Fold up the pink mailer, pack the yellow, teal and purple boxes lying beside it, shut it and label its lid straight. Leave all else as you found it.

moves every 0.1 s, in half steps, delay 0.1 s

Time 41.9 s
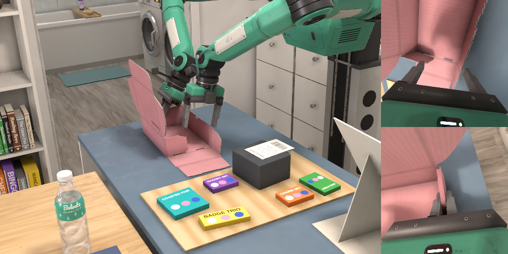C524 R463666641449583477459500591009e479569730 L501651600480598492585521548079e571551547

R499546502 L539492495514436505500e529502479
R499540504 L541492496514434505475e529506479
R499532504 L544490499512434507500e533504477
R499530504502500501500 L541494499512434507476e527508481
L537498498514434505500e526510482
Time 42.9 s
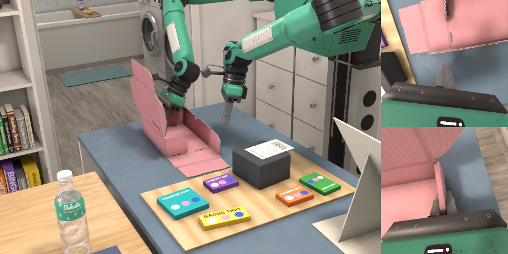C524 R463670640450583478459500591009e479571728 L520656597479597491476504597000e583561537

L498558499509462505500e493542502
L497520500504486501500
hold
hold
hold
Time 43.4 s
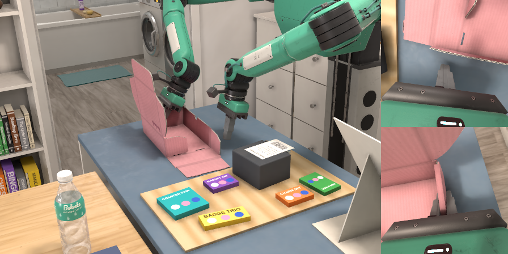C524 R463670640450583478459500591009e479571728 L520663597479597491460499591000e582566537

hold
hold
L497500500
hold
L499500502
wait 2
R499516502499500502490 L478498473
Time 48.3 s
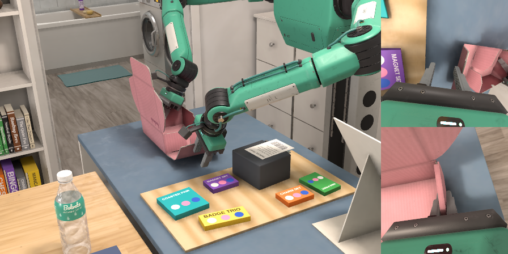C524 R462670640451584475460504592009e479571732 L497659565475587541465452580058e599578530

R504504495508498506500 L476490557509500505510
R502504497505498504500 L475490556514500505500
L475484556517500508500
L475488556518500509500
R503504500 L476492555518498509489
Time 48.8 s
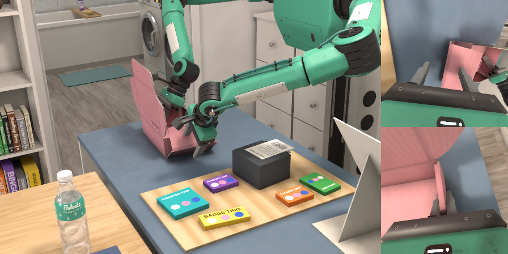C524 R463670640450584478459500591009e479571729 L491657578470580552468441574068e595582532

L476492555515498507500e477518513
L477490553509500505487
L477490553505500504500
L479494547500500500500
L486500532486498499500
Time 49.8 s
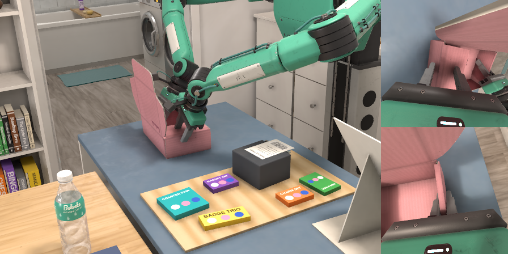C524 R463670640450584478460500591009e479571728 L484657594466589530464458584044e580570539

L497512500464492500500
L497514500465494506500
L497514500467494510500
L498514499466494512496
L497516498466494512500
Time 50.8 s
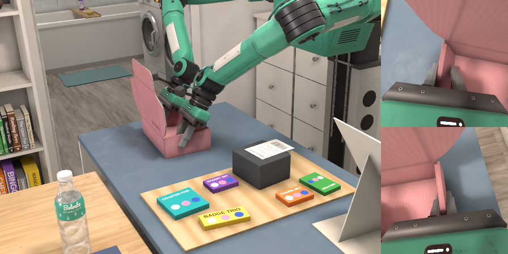C524 R463670640450584478459500591009e479570728 L482664592449583478461500592025e565565550

L508502486500500500490e515518487
L507496488500498500490e514514488
L503492492497498498490e506510495
L502488494495498496490e497496500
L501492496497498498491e492492504
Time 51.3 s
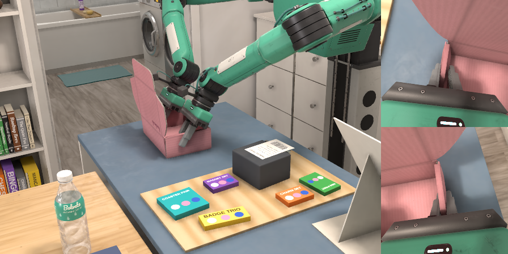C524 R463670640451584477459501591009e479571729 L483662590448583479460499592017e569568547

L501496498497500498491e494496505
L501498498497500498492e492502507
L501500498497500498493e494502505
L501500498497500498494e494502505
L502498501497500498494
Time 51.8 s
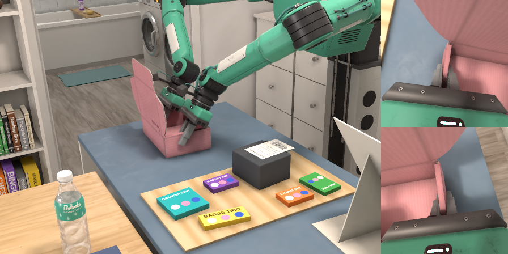C524 R463670640450584478460501591009e479571728 L483663590448583479461499592009e569567547

L500496503498498499495
hold
hold
L498516503500500500506
L496532502
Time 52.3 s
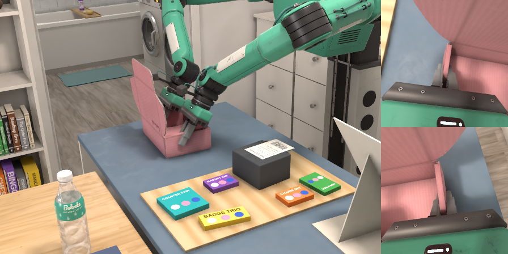C524 R463670640450584478460500592009e479571728 L483663590448583478461500592010e568568547

L498534503
L499540502
L500546500
L502548501
L502548501
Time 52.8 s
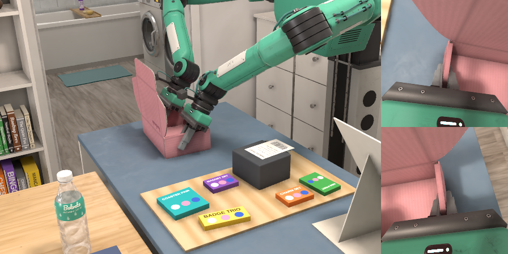C524 R463670640450584478460500592009e479571728 L482667590448582478461500592009e568571548

L502546501501500498500e489524511
hold
L502530501
hold
hold
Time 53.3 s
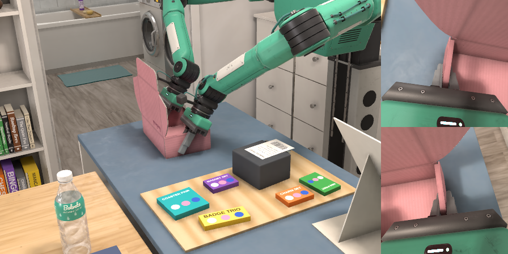C524 R463670640450584478460500592009e479571728 L482669590449583478461500592010e567572549

R501500498 L502512501500500500490
R504498498499500502500 L504498501
R520496507 L520494510
R538496516 L537494521
R550496523 L549494528e506498495
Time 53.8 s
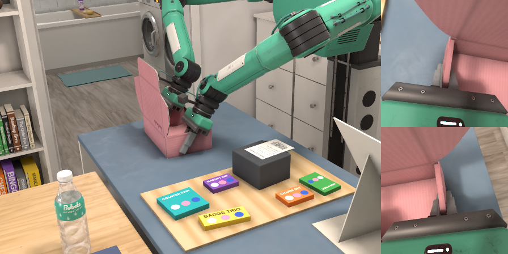C524 R466670642450584478460500592009e479571730 L486669591449583478462501592009e569572547

R549496525 L549496528
R547498524 L546496528
R544498521e499498504 L543498526
R529498515 L529500518
R512498504502498501500
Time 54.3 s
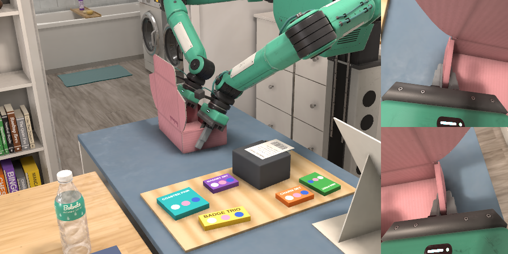C524 R477670647450584478460500592009e479571732 L497669597448583478462501592009e571572545

R503498500
L500498503
R503498500500498500525 L500498503500500500525
R503496500500500500500 L502496501
R500498500 L503496500
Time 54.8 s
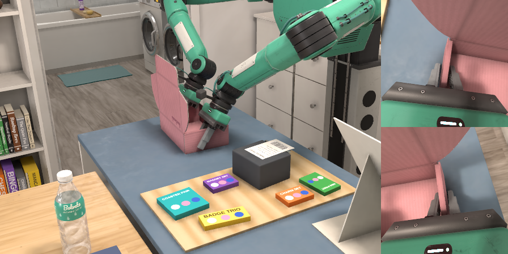C524 R478670647450584478460501592034e479571732 L497668597448583478461501592034e571572545

hold
R502492501500500500503 L504492501501500498503
R512454507499500494500 L517456508506500495500e510464490
R525414514499500489500e499472517 L531416512512500491503e526436480
R526398525498500483500e501428551 L537398501513500490500e542426475
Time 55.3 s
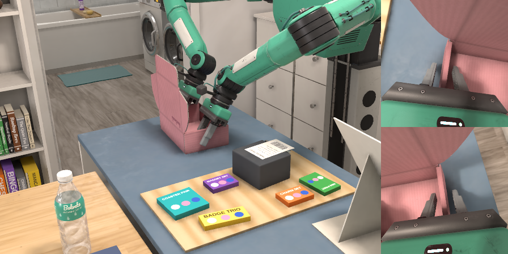C524 R480661648453586478461502592037e479566736 L500660597452586482461498592040e574565543

R515406537497500478489 L536406480513500487500e556432470
R494430544494496465500 L524436433509502485500e570444465
R481456551490492454482 L516466391506504482500e578460464
R470464558486490449500 L511478367506504482500e573474470
R466466560485490448487 L512480366506504482500e568486474
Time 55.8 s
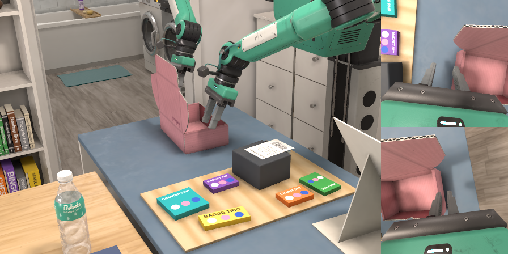C524 R477643661489594468460525588002e483553761 L506644574465593490463496593040e593552533

R463468552485490448500 L514482367505504481500e556492480
R456476534486490449500 L514486367505504481505e541500486
R437488497491494453500 L512492366503504482500e531508489
R415500463497498455500 L512496363503504482508e519516492
R409510435501500460500 L512504363503504482500e502518497
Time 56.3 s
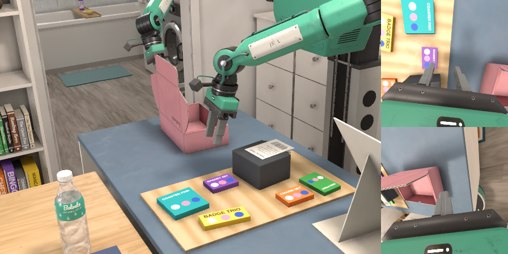C524 R462640664527588461471547583000e484562767 L508642542479598494466498594053e605552529

R418514429503502467500 L514510364503504482508e487524500
R451508452503502480500 L515508365503504482500e476524505
L516508368505504484508e458532508
R502498504 L516506371503504482500e442536516
L513506381502504484500
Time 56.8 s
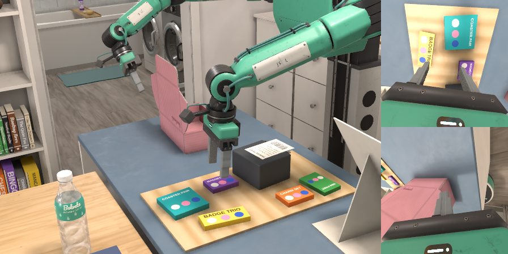C524 R451642654541583461479550584000e480568750 L510645505496600500469499595069e598559530

L507504425500502490500
R500502500 L502504474
hold
hold
hold
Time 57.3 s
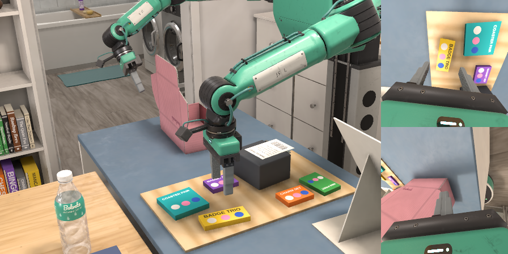C524 R451642654541583461479550584000e480568750 L511646495500600500470500595069e593563532

hold
R500500503
R501498506
hold
hold
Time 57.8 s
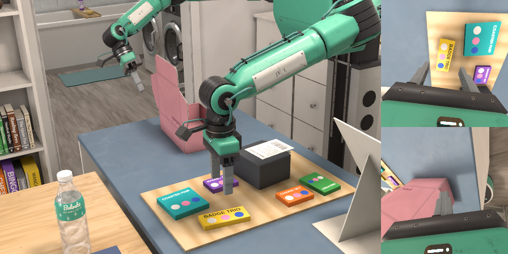C524 R450642654541583461479550584000e480568750 L511646495500600500470500595069e593563532

hold
hold
L503536502
L505574504
L506588505
L503578502500500500500e471548515
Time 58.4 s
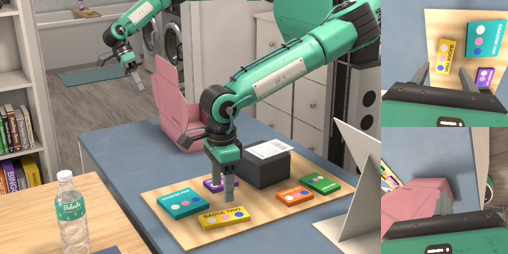C524 R450642654541583461479550584000e480568750 L511658496500600500470500595069e591570533

L504566501e469540517
L503552502500500500468
L503528502
hold
hold
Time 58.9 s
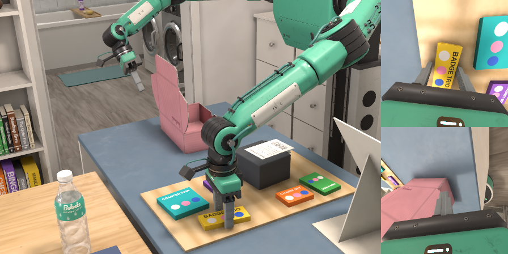C524 R450642654541583461479550584000e480568750 L511670496501600501470499595047e587576535

L502498504
hold
L502488504
L500444503
R502498501 L500396503
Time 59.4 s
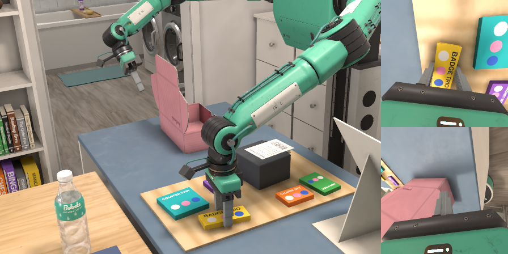C524 R450642654541583461479550584000e480568750 L511666496500600500470500595046e589574534

Re499502492 L503370512e525430487
L505378529e527432491
L506414570e532440492
L510454609501498498500e533454493
L512482633e526468495
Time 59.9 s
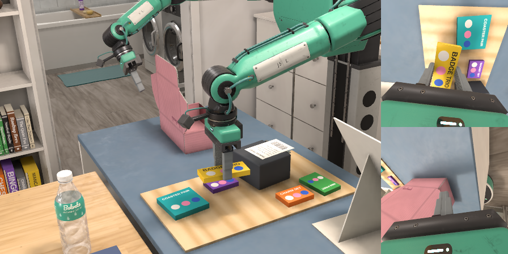C524 R450642654541583461479550584000e480568750 L512641509500600500469500595046e600556530

L513492641501496498500e517478498
L513496644e504482501
L513498644503496500500e494480505
L513500644
L510500641500498500500
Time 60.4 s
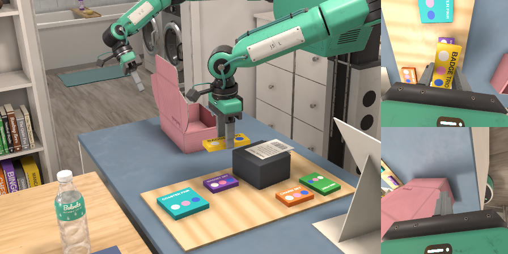C524 R450642654541583461479550584000e480568750 L517640549500600500467500594046e602550530

L507500642500498500500e461488515
L503498641501496498500e445484523
L490498638e428488531
L471498636502498501500e413492541
L453498633502498501500e397496555
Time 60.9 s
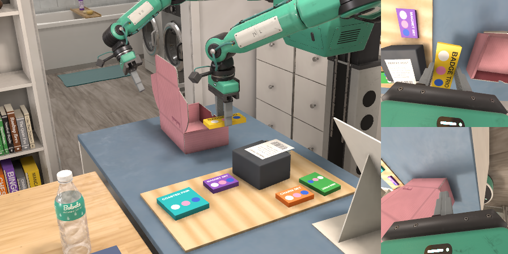C524 R450642654541583461479550584000e480568750 L515640582500600500464500593046e587546537

L442498627e397500562
L439498625500498500500e395506571
L438498624e401508576
L436496622502498501500e405510584
L438500624502498501500e412516589
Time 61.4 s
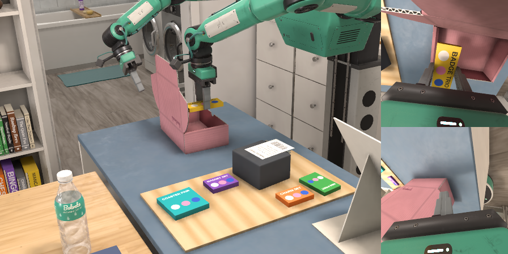C524 R450642655541583461479550584000e480568750 L499640615501600500463500593046e561546557

L439508619e416524592
L444524609499498502500e424536593
L464560573e444554570
L484596538e464568543
L497614508e479574524
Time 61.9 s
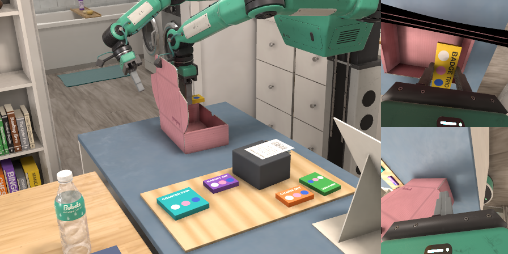C524 R450642655541583461479550584000e480568750 L488655640501600500461501592046e545556577

L504612498
L504580495
L504542498
L504518498
L504508498
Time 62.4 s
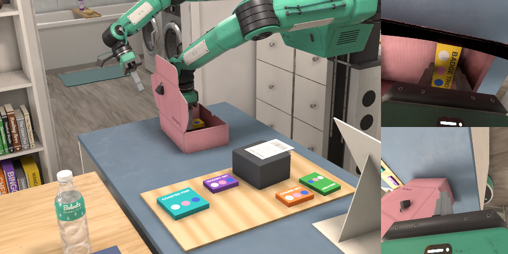C524 R450642655541583461479550584000e480568750 L488670640501600500461500592046e543568580

hold
hold
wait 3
L505498496
hold
hold
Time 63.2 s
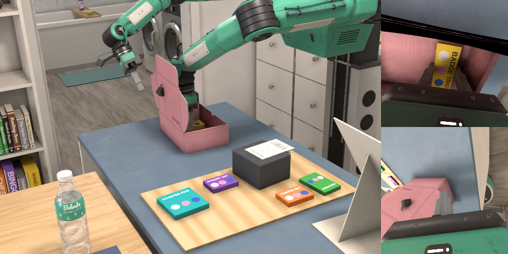C524 R450642655541583461479550584000e480569750 L488671639500600500461500592046e543568580

L503496500
hold
L503498500502500501517
hold
L501498498500500500500
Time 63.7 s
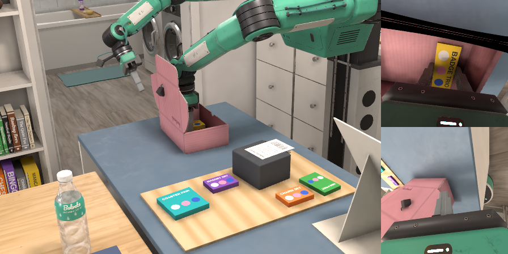C524 R450642655541583461479550584000e480569750 L488671639500600500461500592063e543568579

hold
L503498500
hold
L503494500
Re499506492 L503454500e502470497
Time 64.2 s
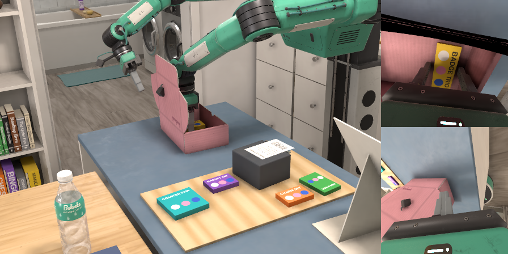C524 R450642655541583461479550584000e480569750 L488670639500600500461500592063e543568579

L502404497e509436489
L509378485e521422473
L521384466
L538418431500498500500
L554460397500496500500e567466416
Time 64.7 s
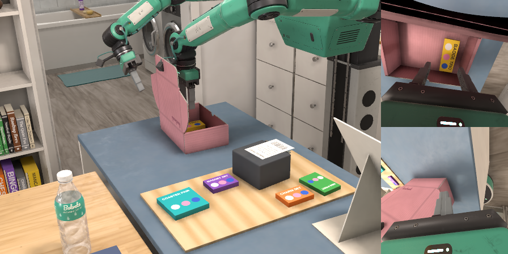C524 R450642655541583461479550584000e480569750 L492645632500600500461500592063e550551569

L566488379499496502500e577480410
L569498374499496502500e583490412
L568500376499496502500e589494417
L568500376e594496424
L565498376499496502500e600500428
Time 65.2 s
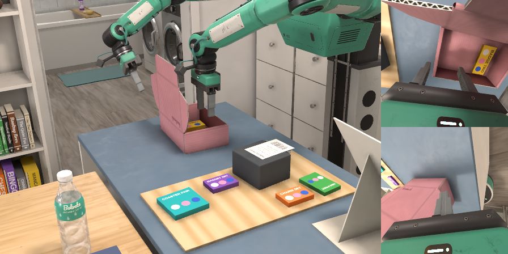C524 R450642655541583461479550584000e480568750 L508644599498600499458500591063e574546546

L559500374499496502507e598506439
L537500370499496502500e594530444
L510500366498496503510e569540460
L478504367496496502500
L453502373496496502510
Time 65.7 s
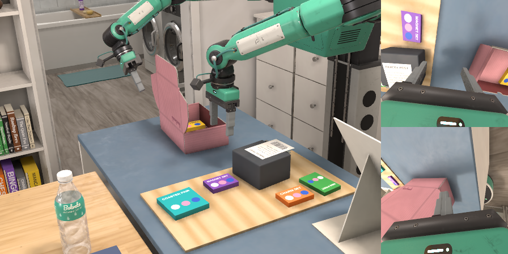C524 R450642654540583461479550584000e480568750 L513644564495600498455499589080e595552532

L439502375498494503500
L437502376498494503510e467526510
L435500377496494505500e455526516
L435500377496496505510e443532522
L434500376496496505500e432542529
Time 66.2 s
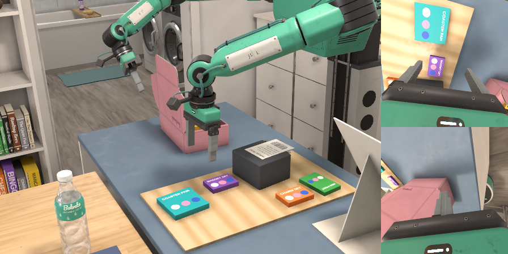C524 R450642654541583461479550584000e480568750 L496645530493600497451500587110e588558535

L436500383496496505500e425546538
L457500421
L480498470498498503500
hold
hold
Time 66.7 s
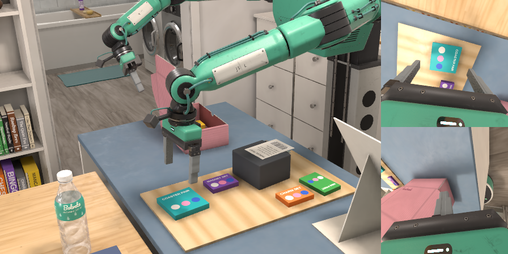C524 R450642654541583461479550584000e480568750 L486646513491600496449499586110e579565540

hold
hold
hold
L498498506
L500498507
